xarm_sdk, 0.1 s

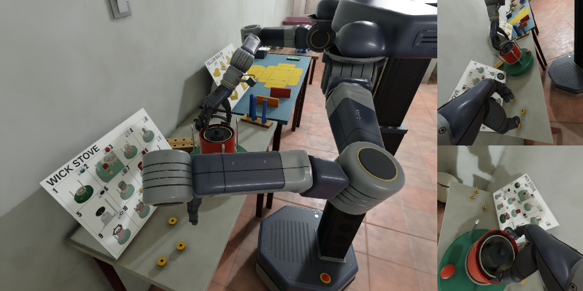R 442 58 224, 0 0 -100, 77 64 0, 84, tips 15 -1 125, 23 98 126, 6 99 125, -10 40 67, -21 39 59. L 405 493 263, 0 0 -100, -25 97 0, 39, tips 15 -20 124, 23 -73 126, 6 -74 126, -10 -40 65, -21 -39 60. Base. Camera 265 828 700, 18 -78 -59, -98 -20 -4
right.set_servo_cartesian([442.1, 58.2, 224.0, 179.9, 0.1, 129.8])
right.set_gripper_position(742)
right.move_thumb(15.0, -0.5, 124.6)
right.move_index(23.1, 97.6, 125.7)
right.move_middle(6.4, 99.0, 125.1)
right.move_ring(-9.8, 39.7, 66.5)
right.move_little(-21.4, 38.8, 59.4)
left.set_servo_cartesian([404.6, 492.6, 263.2, -179.8, 0.2, -165.3])
left.set_gripper_position(344)
left.move_thumb(14.8, -19.7, 124.4)
left.move_index(23.3, -73.3, 125.6)
left.move_middle(6.2, -73.9, 125.6)
left.move_ring(-9.5, -40.2, 65.5)
left.move_little(-21.3, -38.8, 59.7)
base.move(0.0, 0.0, 0.0)

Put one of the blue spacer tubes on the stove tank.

right.set_servo_cartesian([430.2, 29.8, 238.1, 179.9, 0.1, 132.8])
right.set_gripper_position(580)
right.move_thumb(15.0, 10.3, 124.4)
right.move_index(24.2, 86.8, 125.6)
right.move_middle(6.4, 87.4, 125.1)
right.move_ring(-9.9, 39.7, 66.0)
right.move_little(-21.2, 38.7, 59.2)
left.set_servo_cartesian([404.2, 491.9, 263.7, -179.9, 0.2, -165.4])
left.set_gripper_position(345)
left.move_thumb(14.4, -19.2, 124.4)
left.move_index(23.3, -73.0, 125.6)
left.move_middle(6.2, -74.0, 125.7)
left.move_ring(-9.6, -40.2, 65.1)
left.move_little(-21.1, -38.8, 59.7)
